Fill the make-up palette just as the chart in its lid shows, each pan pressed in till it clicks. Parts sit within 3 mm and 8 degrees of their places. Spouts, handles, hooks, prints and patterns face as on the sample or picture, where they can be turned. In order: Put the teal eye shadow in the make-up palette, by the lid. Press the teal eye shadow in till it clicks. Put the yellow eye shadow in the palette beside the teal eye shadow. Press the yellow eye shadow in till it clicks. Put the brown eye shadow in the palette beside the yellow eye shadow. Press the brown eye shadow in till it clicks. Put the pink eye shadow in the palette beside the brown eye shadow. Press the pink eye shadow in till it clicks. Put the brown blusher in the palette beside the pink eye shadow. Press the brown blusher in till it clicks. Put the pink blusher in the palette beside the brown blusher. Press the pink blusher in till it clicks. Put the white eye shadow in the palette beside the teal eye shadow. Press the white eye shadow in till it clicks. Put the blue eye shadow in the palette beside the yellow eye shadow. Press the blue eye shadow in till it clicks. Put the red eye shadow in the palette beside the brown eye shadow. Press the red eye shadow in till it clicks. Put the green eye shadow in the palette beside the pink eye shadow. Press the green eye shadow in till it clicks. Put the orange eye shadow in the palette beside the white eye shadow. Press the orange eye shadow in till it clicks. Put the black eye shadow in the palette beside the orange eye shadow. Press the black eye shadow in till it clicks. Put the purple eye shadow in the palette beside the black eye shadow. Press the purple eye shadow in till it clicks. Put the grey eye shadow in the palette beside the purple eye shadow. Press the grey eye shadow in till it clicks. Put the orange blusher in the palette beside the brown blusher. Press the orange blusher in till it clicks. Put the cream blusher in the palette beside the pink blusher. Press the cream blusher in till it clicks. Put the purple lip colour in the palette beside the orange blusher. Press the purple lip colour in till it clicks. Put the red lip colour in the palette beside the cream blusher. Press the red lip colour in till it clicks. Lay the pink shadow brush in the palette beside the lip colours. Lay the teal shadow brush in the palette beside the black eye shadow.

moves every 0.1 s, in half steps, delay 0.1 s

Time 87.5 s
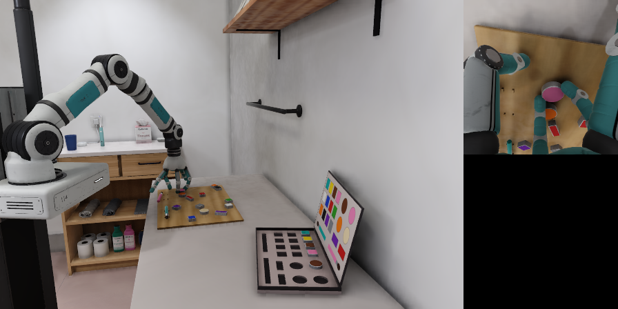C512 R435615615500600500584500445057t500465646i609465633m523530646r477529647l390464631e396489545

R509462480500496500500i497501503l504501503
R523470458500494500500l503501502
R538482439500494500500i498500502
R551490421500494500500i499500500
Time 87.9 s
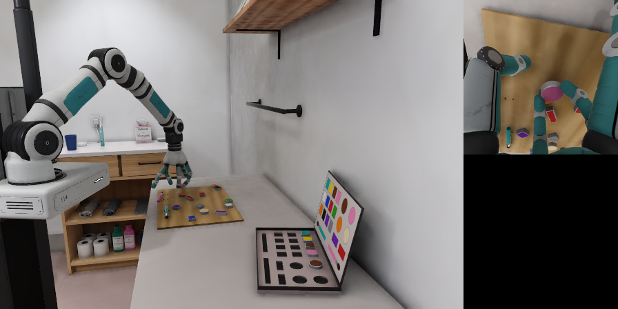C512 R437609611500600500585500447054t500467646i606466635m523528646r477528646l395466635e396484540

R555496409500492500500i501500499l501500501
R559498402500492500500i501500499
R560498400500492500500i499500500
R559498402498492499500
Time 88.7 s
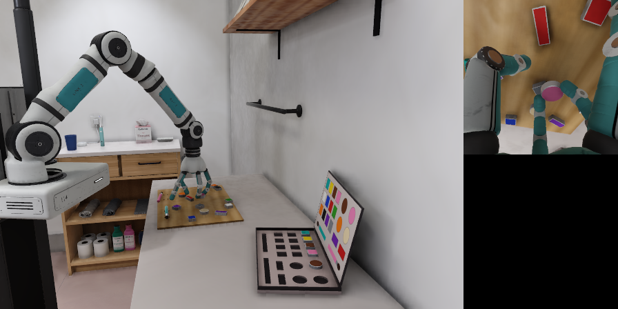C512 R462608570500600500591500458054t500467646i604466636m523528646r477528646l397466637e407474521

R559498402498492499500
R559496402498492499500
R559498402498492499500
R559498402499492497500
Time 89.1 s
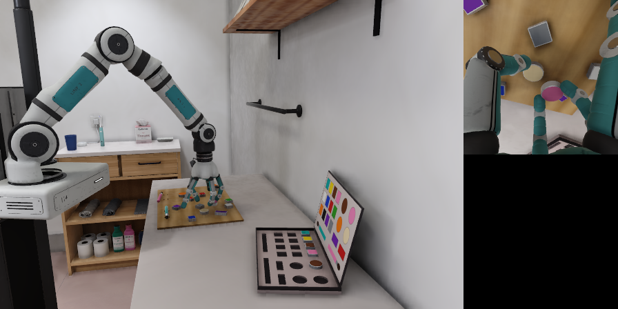C512 R475608549499600500593501463054t500467646i604466637m523528646r478528646l397466637e412474511

R559498402499492497500
R559496402500494500500
R558498404500494500500
R559500402498492499500
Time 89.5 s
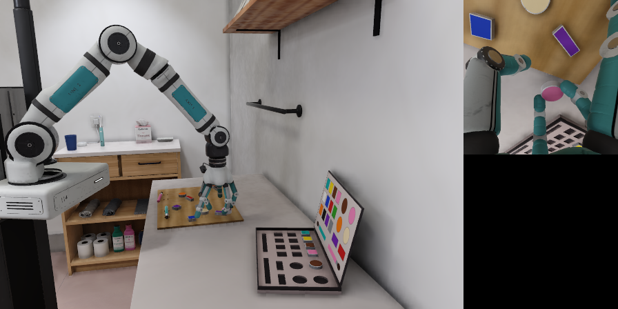C512 R488608528500600501595500468054t500467646i604466637m523528646r478528646l397466637e418475501

R559498402498492499500
R559496402498494499500
R559498402500494500500
R559498402500492500500
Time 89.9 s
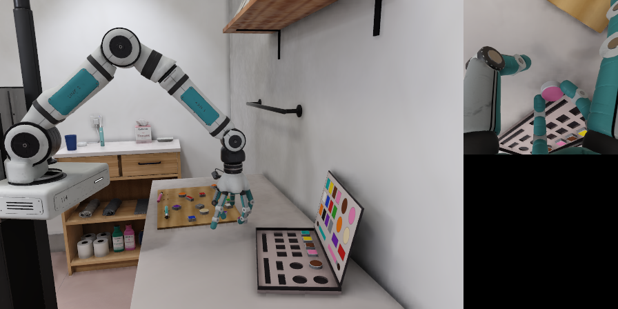C512 R501608506500600500596501473054t500467646i604466637m523528646r478528646l397466637e425478492

R559498402498492499500
R558498404499492497500
R558498404499492497500
R559498402498494499500
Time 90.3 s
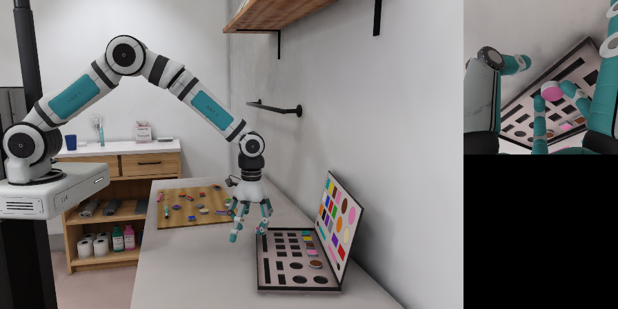C512 R514608485500600500598500479054t500467646i604466637m523528646r478528646l397466637e431485482

R559498402500494500500
R559498402500492500500
R559498402499492497500
R557500406499492497500
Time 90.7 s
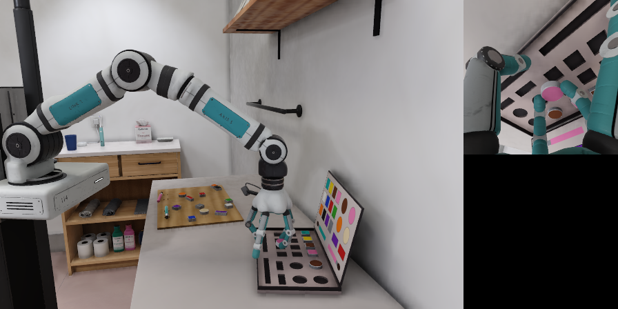C512 R526608464499600501599501485054t500467646i604466637m523528646r478528646l397466637e438495473

R553502408498492499500
R549508420498494499500
R542512432501494498500
R530514450501494498500
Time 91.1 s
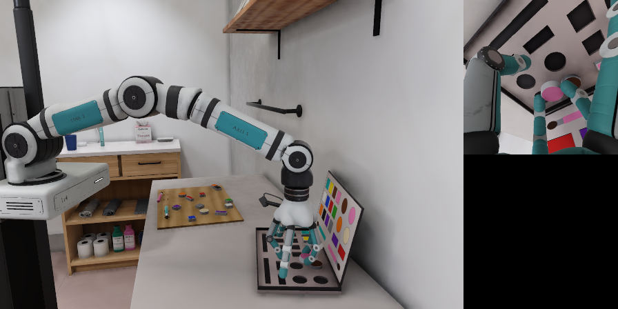C512 R538609444499600500600501490054t500467646i604466637m523528646r478528646l397466637e444512463

R519514465498494499500
R510510478
R503506490
hold
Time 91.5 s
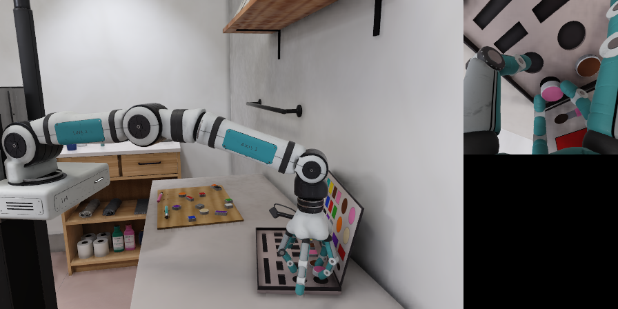C512 R543612436499600500600501494054t500467646i604466637m523528646r477528646l397466637e447527459

hold
R498498499
hold
hold
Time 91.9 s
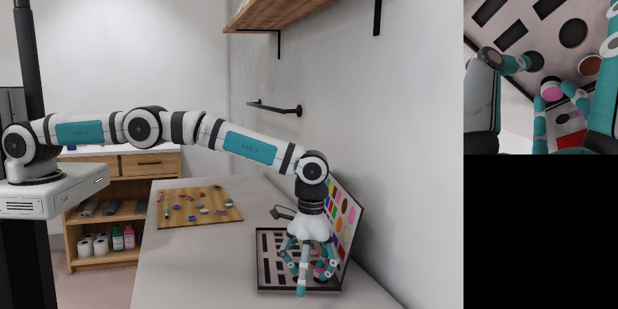C512 R544612435500600500600500494054t500467646i604466637m523528646r477528646l397466637e447528459

hold
hold
R496498503
hold
R495498502
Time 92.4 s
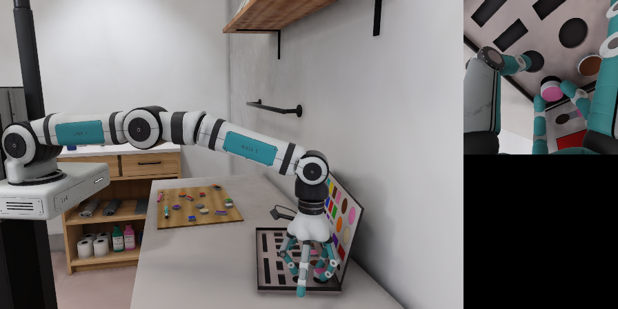C512 R544613435500600500600500494054t500467646i604466637m523528646r477528646l397466637e447528459

hold
hold
hold
R498502499
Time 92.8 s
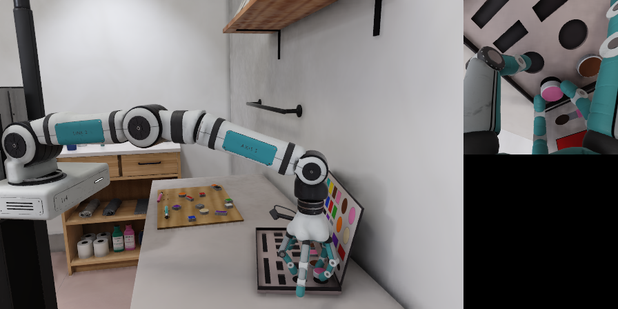C512 R543613436500600500600500494054t500467646i604466637m523528646r477528646l397466637e447527459

R498506499
R498510499
R498508499
R497506501
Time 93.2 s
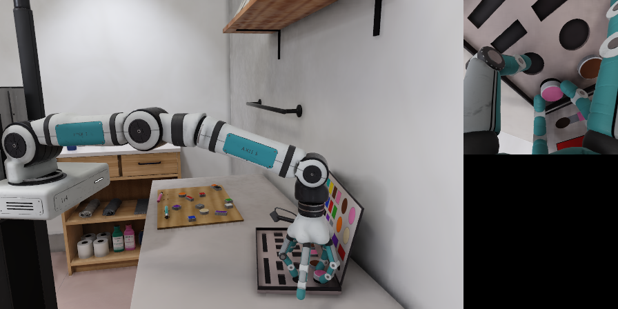C512 R544615435500600500600500494054t500467646i604466637m523528646r477528646l397466637e447529459

R497504501
hold
hold
hold
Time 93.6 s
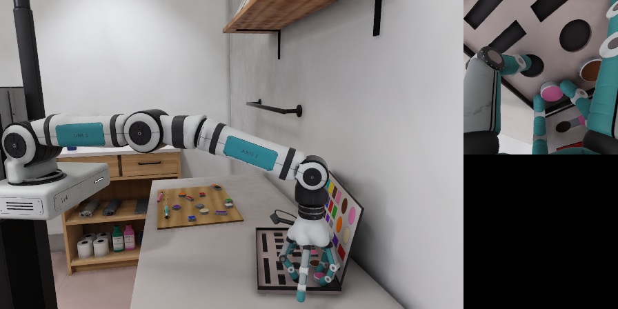C512 R544616435500600500600500494054t500467646i604466637m523528646r477528646l397466637e447530459

R496498500t500499500i501500499m498500500r502500500l499500499
R494500499t500498500i504499496m498501500r502501500l496499497
Rt500493501i508498493m501505500r499505500l492498493
Rt500490501i508497493m504508500r497508500l491498493
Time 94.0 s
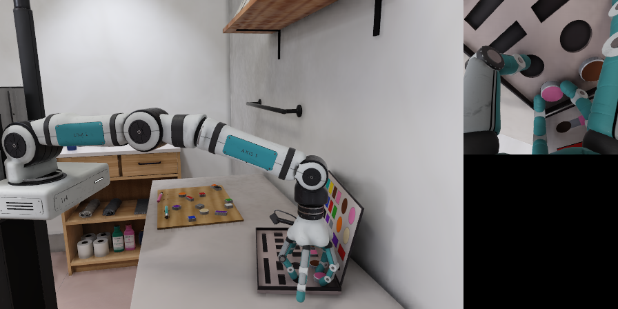C512 R543616435500600500600500494056t500465646i605466635m523529646r477528646l395465635e447529459

Rt500491500m504509500r496509500
Rt500494500m504508500r496509500l497499497
Rm503506500
R497496501t500502500m500501500r500500501
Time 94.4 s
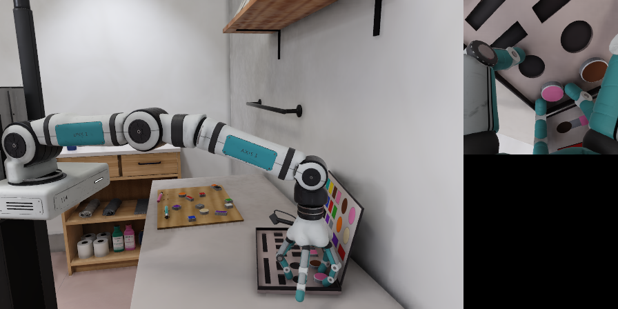C512 R543616435500600500600500494073t500455646i612463630m526536646r474537646l388464630e447529459

R497486501t500506500m497495500r504494500
R498474499t500509500m494491500r506491500
R498478499501500498500t500511500m494491501r507490500
R498488499t500511500m494491500r507490500
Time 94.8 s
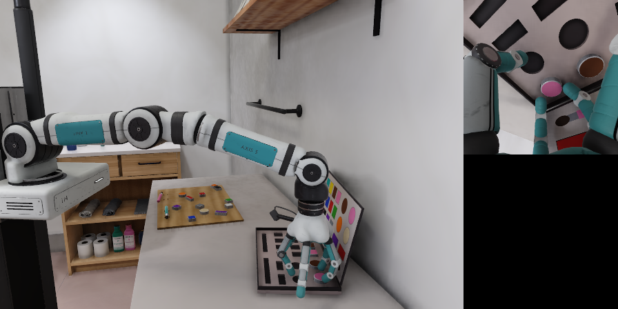C512 R544613435500600500600500494062t500462646i612463629m523532646r477532646l391465633e447528459

R500494500500500496500t500511500m494491500r507490500
R500496500t500511500m493491500r507490500
R500494500500500496500t500505500m493491500r506492500
R500498500t500505500m497496500r503496500
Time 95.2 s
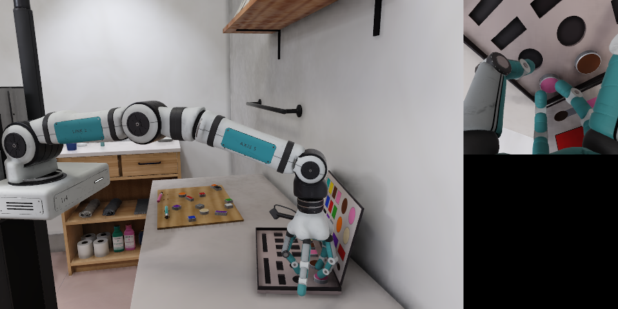C512 R544612435502600500600498494036t500476647i612463629m516522647r485521647l391465633e446525459

R501496498500500496500t500503500m497496500r502497500
R500498500t500503499i499501501m499498499r501498499l497499497
R500498500499500497500t500501500i501500500m499499500r501498500l496499496
R500502500499500497500t500501499m499499499r501498499
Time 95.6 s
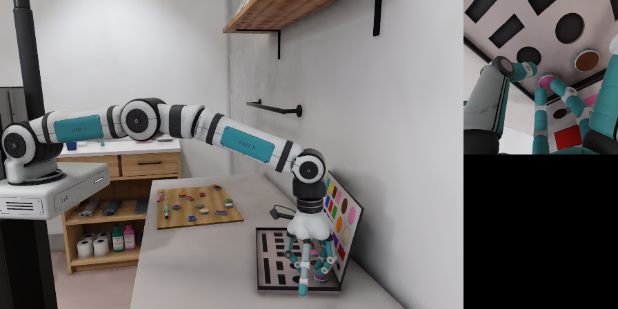C512 R545612435505600500600495494026t500479646i612464630m513518646r488517647l391465633e446523459

R501502498t500502499i497501503m499498499r501498499l498499498
R500502500t500501500i500500501m500499500r500499500l496498496
R500502500t500501500i497501502m499499500r501499500l497499498
R502502501i497501502r501499500l499500499
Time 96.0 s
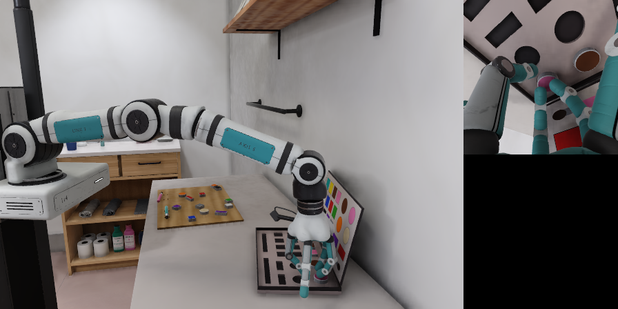C512 R546613435506600500600494494024t500481646i612464630m512517646r488516646l391465633e446523459

R500506500t500499501i502500498m500500501r500501501l496499496
R498512499i502499498l497499497
R494524499i506498494r499501500
R491538500i503499498r499502500
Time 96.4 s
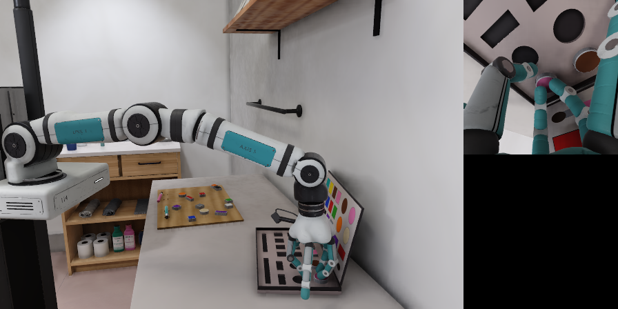C512 R546614435506600500600494494023t500480647i608465633m512516646r489515646l388464630e446526459

R488550500m500502501
R485560498i504499496r499505502
R482560499r500505503
Rm500506505r499508505
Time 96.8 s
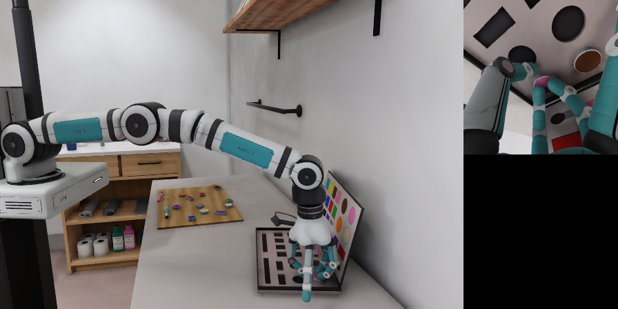C512 R547615435510600499599490494020t500479647i611464631m512513643r488512642l387464629e446526459

Rr499509506
Rm500507506
R481554501m500508507r499510507
R481544501r499511507
R482528499m500509507r500512507
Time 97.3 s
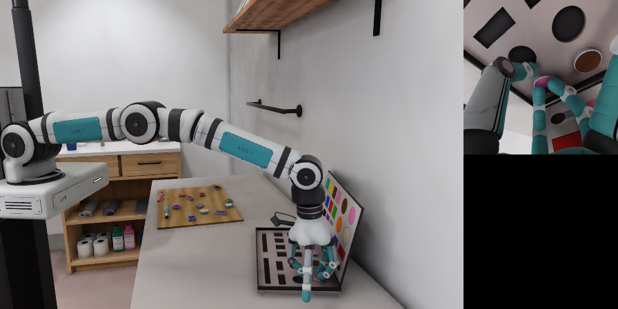C512 R547615435510600499599490494020t500479647i613464629m512513643r488512643l387464629e446525459

R485506498
R487484499t500498500m502509505r498513505
R489468508500498504500t500495500m504511503r495514503
R487456520499494502500t500494500m505507500r494507500
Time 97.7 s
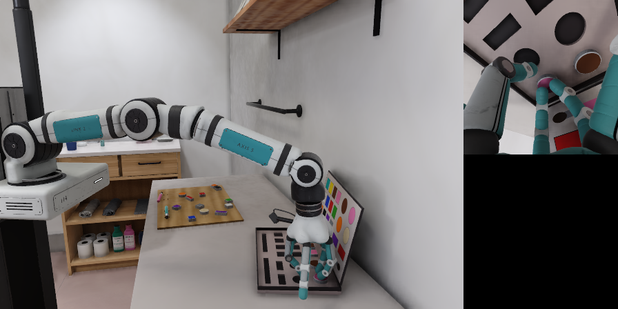C512 R545613435507600500600493494029t500479647i613464629m512520649r489521649l387464629e446522459

R477466542499492502500m503500497r497498497
R471484561499492502500m502497497r499494497
R465496579499490502500
R460498590500490500500m500498499
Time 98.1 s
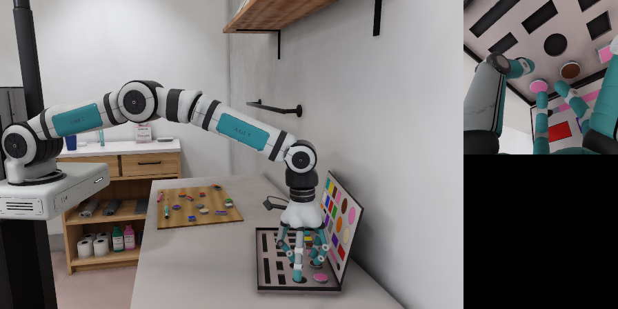C512 R541607444505600500600495499040t500473647i613464629m516524648r484525648l387464629e444511464

R457498598502490501500
R457498598501490503500
R458500596499490502500
R458498596499490502500
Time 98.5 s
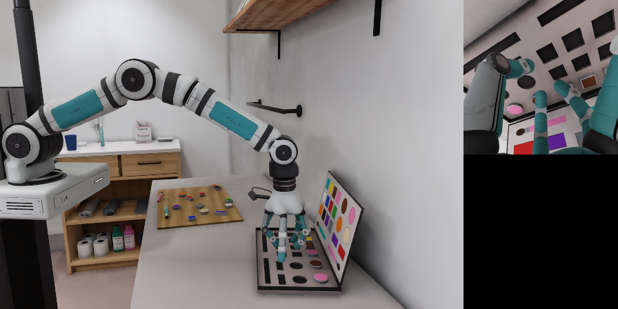C512 R533607465505600500600495507038t500473647i613464629m516522647r484522647l387464629e440498473

R457498595501490503500
R457498595502490501500
R458498596502490501500
R458498596501490503500
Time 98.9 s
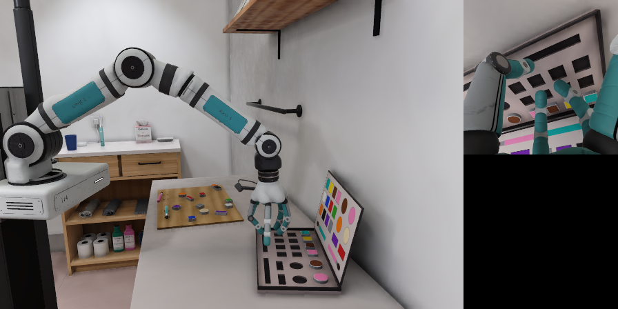C512 R525607486504600500599496515038t500473647i613464629m516522647r484522647l387464629e435491483

R458498596501490503500
R458498596502490501500
R457498595500490500500
R457498595499490502500
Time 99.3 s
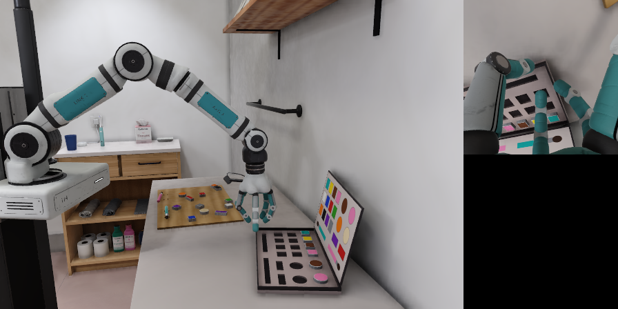C512 R517607505503600500598497521038t500473647i613464629m516522647r484522647l387464629e432487493

R459498594501490503500
R459498594502490501500
R457498595502490501500
R457498595501490503500
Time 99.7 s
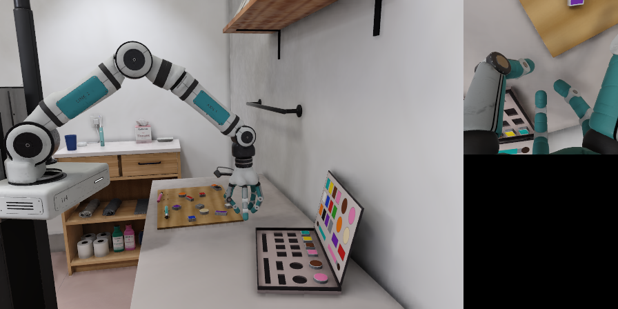C512 R508607529502600500596498529038t500473647i613464629m516522647r484522647l387464629e428485503

R460498592501490503500
R462498589502490501500
R464498578502490501500
R469498568502490501500
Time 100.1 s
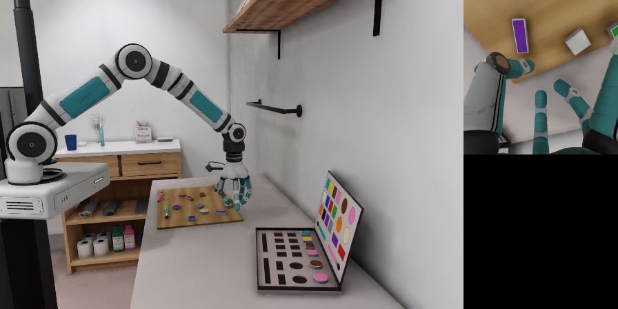C512 R501607547501600500593499536038t500473647i613464629m516522647r484522647l387464629e424486512

R477500549500492500500
R484502532500492500500
R490500518
R495500509
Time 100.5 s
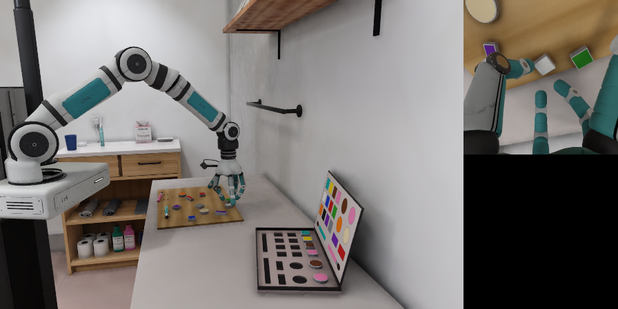C512 R495608562500600500590500543038t500473647i613464629m516522647r484522647l387464629e423487518

hold
hold
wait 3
R497496496
hold
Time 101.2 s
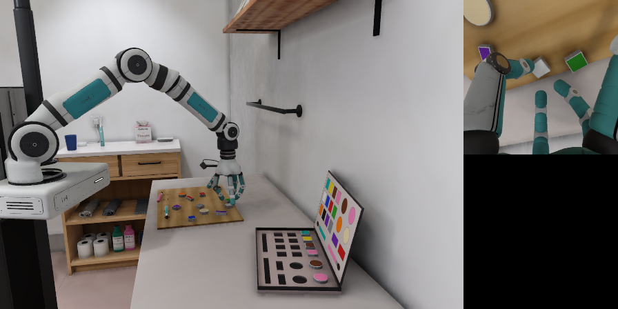C512 R495608563500600500590500543038t500473647i613464629m516522647r484522647l387464629e423488518

hold
R499498497
hold
R498500499
R498514499
R498528499
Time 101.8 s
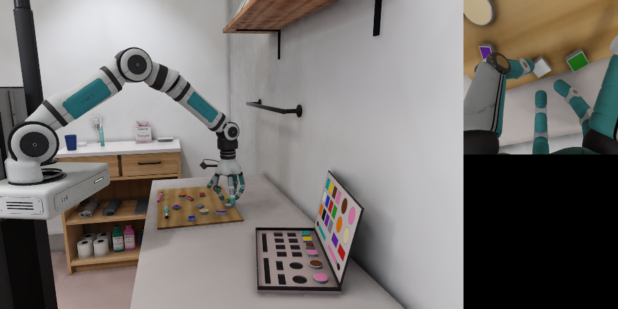C512 R495608563500600500590500543038t500473647i613464629m516522647r484522647l387464629e423487518

R499530497500498500500
R499524497t500502500m499498500r501498500
R498514499t500506500m497495500r503495500
R498506499
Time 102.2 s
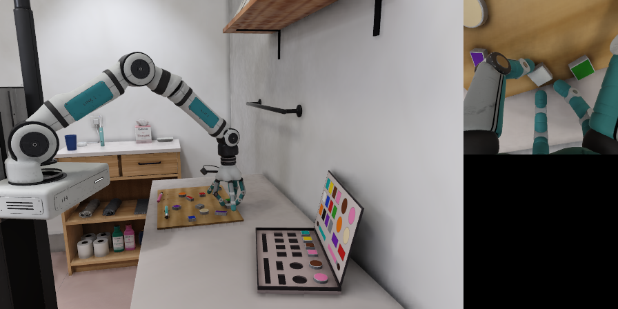C512 R495615563500600500590500544037t500474647i613464629m515522647r484522647l387464629e425491519

Rt500506500m497495500r503495500
Rt500501499m499499499r501499499
Rt500503498i498501502m498498498r502498498l502501502
Ri496501504l505502504
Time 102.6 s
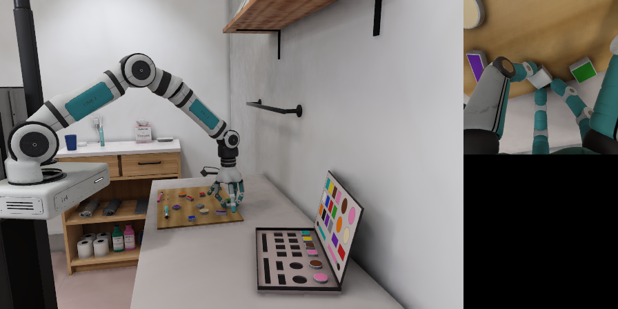C512 R495615563500600500590500544028t500478647i613464629m513518647r487518647l387464629e425491520

Rt500504499i495501504m498497499r502497499l506502505
R498488499t500504499i494502505l506502505
R499476497
R503466490500504500500i496501503l503501503
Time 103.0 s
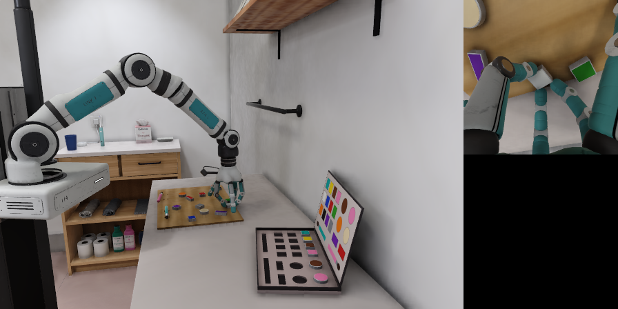C512 R495615563500600500590500544027t500479647i608465634m513518647r487518647l393465634e425491520

R511462481500508500500
R527470464502512501500
R541480447502514501500m499496499l501500500
R553490429500516500500l499499499
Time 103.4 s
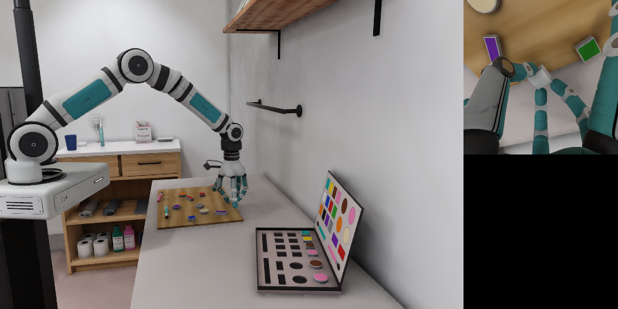C512 R499608557500600500593500538027t500479647i604466636m513518647r487518647l395466637e424488516

R562496420498516499500
R565498415498516499500r501497499l501500500
R565498415500516500500
R566498413501516498500
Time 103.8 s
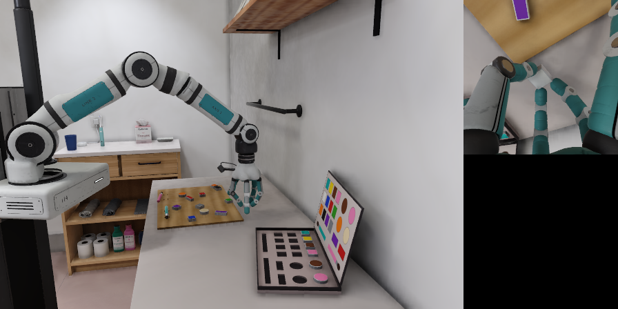C512 R513607540500600500596500526027t500479647i604466636m513517647r487518647l396466636e430491509

R566498413500516500500
R566498413500516500500
R565498415498518499500
R564500417499518497500
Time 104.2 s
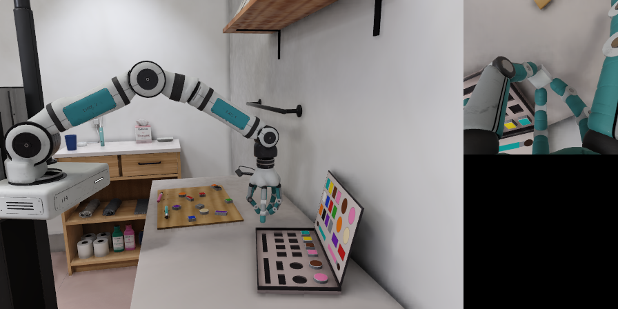C512 R527608521499600500599501514027t500479647i604466636m513517647r487518647l397466637e438498500

R561502419499516497500
R554508427500516500500
R546512438500516500500
R534514455499514497500
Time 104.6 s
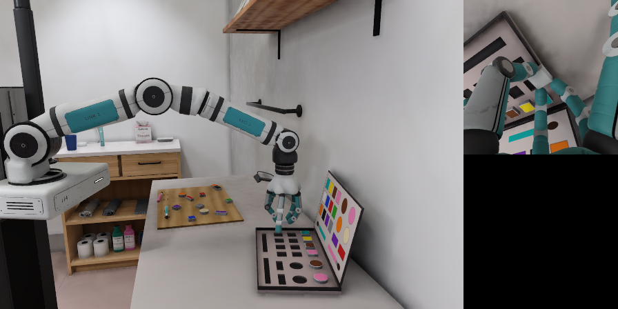C512 R539609506499600500600501503027t500479647i604466636m513517647r487518647l397466637e444510492

R522512469499510497500
R511510481500506500500
R505506491
R501502498
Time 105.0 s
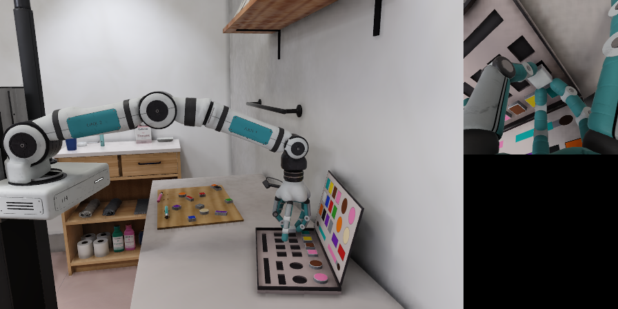C512 R545612498499600500600501495027t500479647i604466636m513517647r487518647l397466637e447519489

hold
R496498498
hold
hold
